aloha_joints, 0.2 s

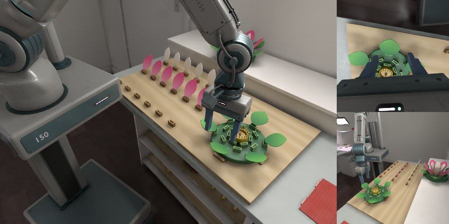R joints -39 44 -14 99 12 40 108, 530 244 120, 1 -4 -100, -100 -2 -1, 65. Torso joints 572. Base. Camera 689 -186 549, -48 61 -63, 79 61 -2
[-0.681, 0.767, -0.253, 1.725, 0.210, 0.692, 1.886, 0.59, 0.572, 0.000, 0.000, 0.000]

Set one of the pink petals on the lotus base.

[-0.652, 0.730, -0.156, 1.749, 0.114, 0.676, 1.702, 0.57, 0.573, 0.000, 0.000, 0.000]
